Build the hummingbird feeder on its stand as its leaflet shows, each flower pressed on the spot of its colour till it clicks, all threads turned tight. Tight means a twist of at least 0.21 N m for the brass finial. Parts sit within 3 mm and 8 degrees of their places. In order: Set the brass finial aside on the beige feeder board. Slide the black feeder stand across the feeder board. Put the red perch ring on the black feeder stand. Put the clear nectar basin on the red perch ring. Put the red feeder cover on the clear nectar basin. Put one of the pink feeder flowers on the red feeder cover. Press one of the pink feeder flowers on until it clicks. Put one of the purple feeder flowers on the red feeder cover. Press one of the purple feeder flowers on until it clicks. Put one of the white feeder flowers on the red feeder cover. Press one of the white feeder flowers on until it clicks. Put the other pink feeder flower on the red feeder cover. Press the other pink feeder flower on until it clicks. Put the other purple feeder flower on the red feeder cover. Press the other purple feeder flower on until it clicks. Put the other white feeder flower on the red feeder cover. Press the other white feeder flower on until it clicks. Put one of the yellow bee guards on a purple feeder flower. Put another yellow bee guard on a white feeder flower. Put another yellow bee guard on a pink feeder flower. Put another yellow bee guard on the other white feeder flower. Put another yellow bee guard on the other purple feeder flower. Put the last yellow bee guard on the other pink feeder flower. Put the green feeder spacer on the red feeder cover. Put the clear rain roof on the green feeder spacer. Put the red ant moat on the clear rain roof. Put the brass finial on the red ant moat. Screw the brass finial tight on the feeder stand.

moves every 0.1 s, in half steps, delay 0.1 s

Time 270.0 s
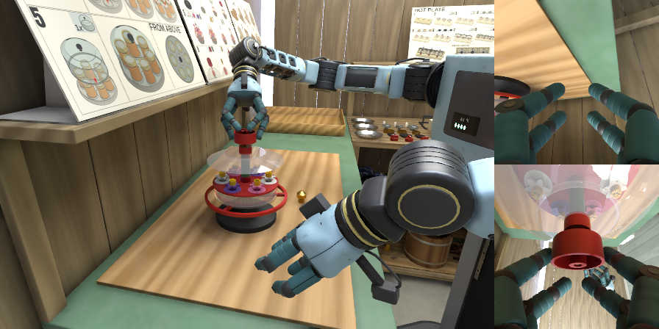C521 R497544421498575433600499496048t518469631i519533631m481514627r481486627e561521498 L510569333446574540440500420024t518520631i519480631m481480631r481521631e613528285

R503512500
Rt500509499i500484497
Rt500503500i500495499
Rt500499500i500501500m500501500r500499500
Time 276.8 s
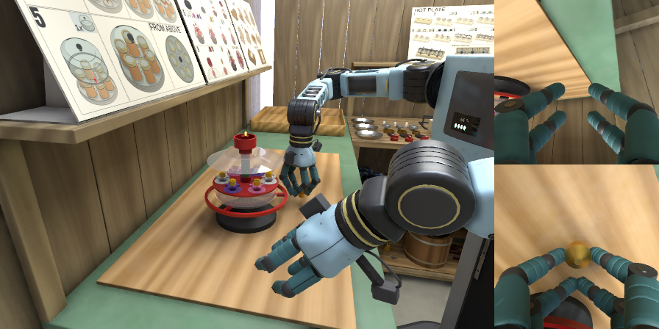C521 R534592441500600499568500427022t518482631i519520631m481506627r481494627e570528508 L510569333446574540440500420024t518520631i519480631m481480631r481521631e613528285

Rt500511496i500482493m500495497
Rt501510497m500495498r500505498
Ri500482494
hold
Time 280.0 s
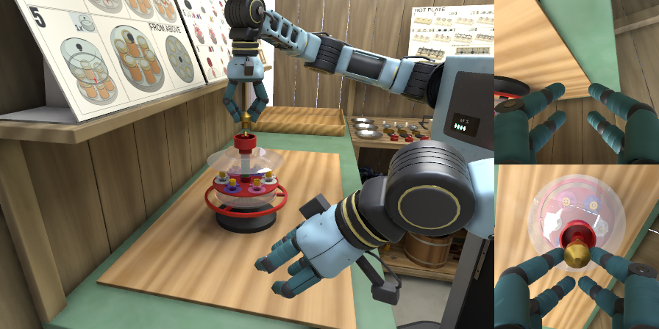C521 R498536428499600502401499487023t518481631i519521631m481510629r481490629e554504476 L510569333446574540441500420024t518520631i519480631m481480631r481521631e613528285

Rt500510497i501485495m500493497r500507497
Ri501485495
Rt500510497i501484495m500495498
R503504500t500509497i501486495m500498499r500502499
R504510502499500499500t500508498i501488496m500499500r500501500
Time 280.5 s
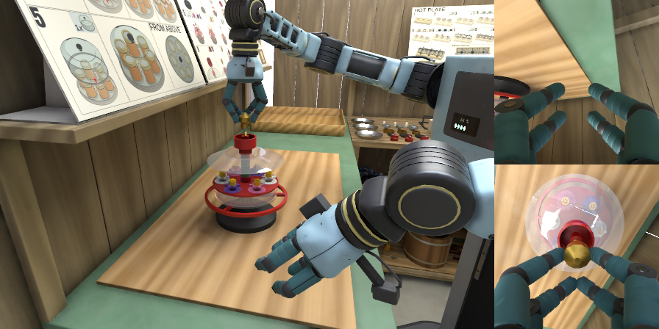C521 R497536428498600502401498485022t518481631i519520631m481507628r481493628e554504476 L510569333446574540440500420024t518520631i519480631m481480631r481521631e613528285

R504518502t500507498i501489497m500501501r500499501
R503520503499500496500i501490497
R501518501t500506498i501491497m500502500r500498500
Rt500505499i501492498m500503501r500497501
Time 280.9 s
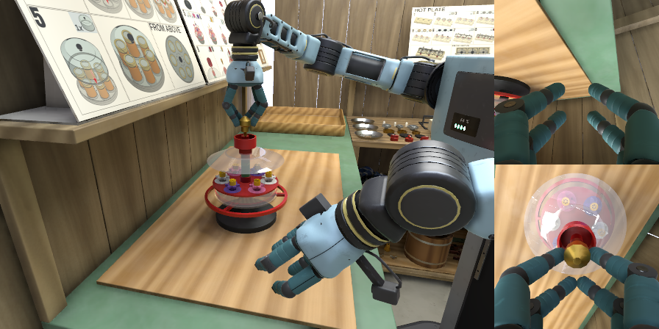C521 R497539428498600501401499485023t518481631i519520631m481508629r481492629e554505476 L510569333446574540440500420024t518520631i519480631m481480631r481521631e613528285

R503504500t500504499i501493498m500504501r500496501
Rt501506498i501492497m500501500r500499500
Rt501507498i501490497m500499500r500501500
Rt500508497i501488496m500496498r500504498
R503500500500506500500t500511496i501483494m500492496r500508496
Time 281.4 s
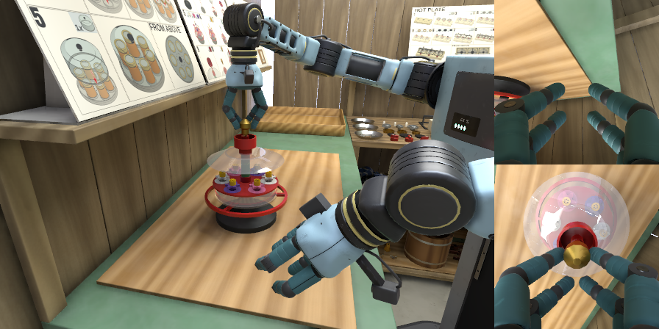C521 R497540429500600501401500485023t518481631i519520631m481510629r481490629e554506476 L510569333446574540440500420024t518520631i519480631m481480631r481521631e613528285

R508500500500542500500i501483494m500493497r500507497
R516500499500584500500i501483494
R521500497500620500500t500511496i501482494m500495498r500505498
R523500493500636500500i501483494
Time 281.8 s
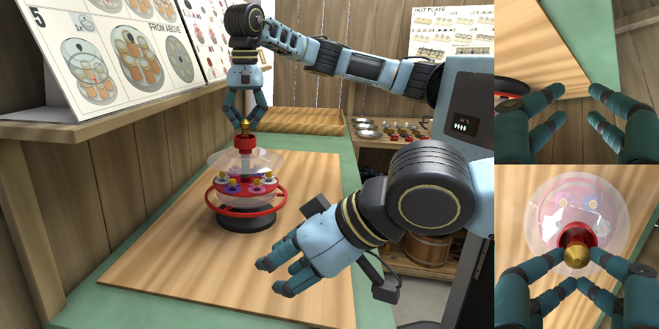C521 R498540429500600501400500504022t518482631i519520631m481506627r481494627e554506477 L510569333446574540440500420024t518520631i519480631m481480631r481521631e613528285

R520500490500642500500
R519500485500644500500e501492499
R514500482500644500500
R510500481500644500500
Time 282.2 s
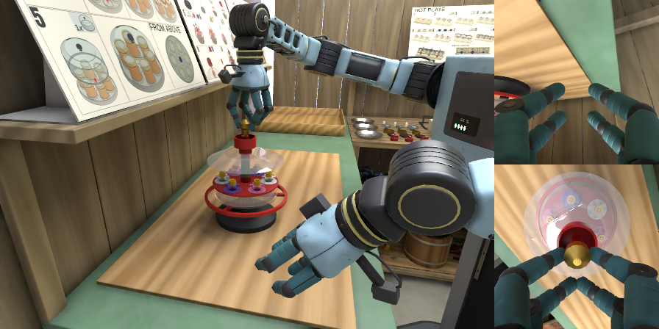C521 R501540427501600501433500574022t518482631i519520631m481506627r481494627e554506478 L510569333446574540440500420024t518520631i519480631m481480631r481521631e613528285

R505500479500644500500
R503500479499644501500i501482494
R498500480499644501500
R494500481499646501500
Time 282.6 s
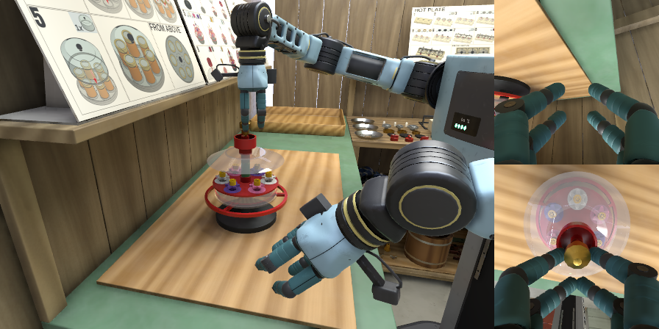C521 R502540423501600500509500600022t518482631i519520631m481506627r481494627e554504476 L510569333446574540441500420024t518520631i519480631m481480631r481521631e613528285

R488500484500646500500
R485500486500644500500
R483500491500644500500t500512496i501482493m500494497r500506497
R482500495499644501500i501482493
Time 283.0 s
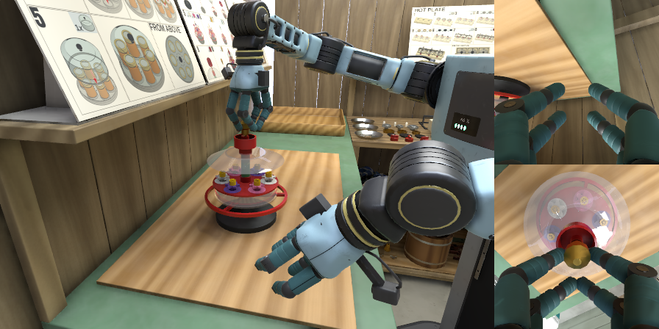C521 R500540420501600500580500560022t518482631i519520631m481506627r481494627e553504473 L510569333446574540441500420024t518520631i519480631m481480631r481521631e613528285

R482500500499644501500i501482493e498490480
R481500503500644500500m500494498r500506498
R483500508500644500500
R484500512500644500500
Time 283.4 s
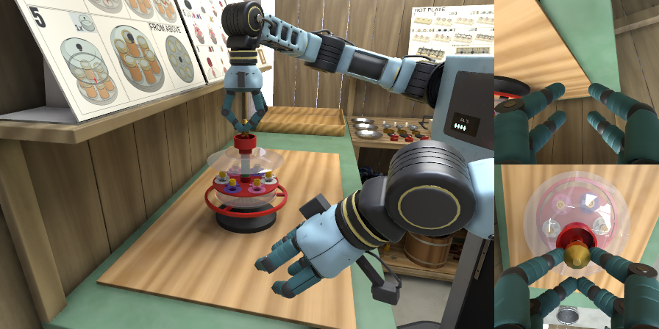C521 R497540419500600499600500492022t518482631i519520631m481506627r481494627e553502470 L510569333446574540441500420024t518520631i519480631m481480631r481521631e613528285

R488500516499644501500
R490500519499644501500t501511497i501483494m500495498r500505498
R495500521500644500500t501510497i501484494m500496498r500504498
R499500523500644500500i501485495m500497498r500503498
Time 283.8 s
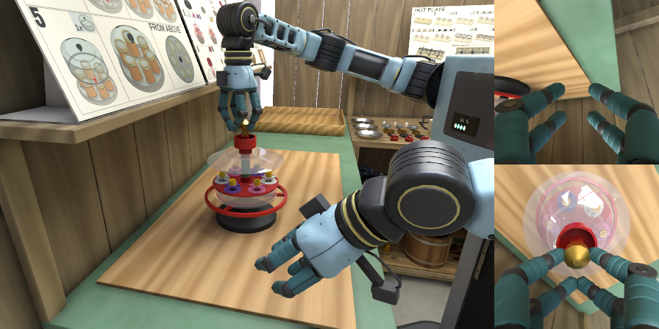C521 R494541422499600499553500415022t518481631i519520631m481506628r481494628e553502469 L510569333446574540440500420024t518520631i519480631m481480631r481521631e613528285

R503500521500638500500t500509498i501487496m500498499r500502499
R506500522500626500500i501487496m500499500r500501500
R508500515500588500500m500498499r500502499
Ri501487496m500499499r500501499
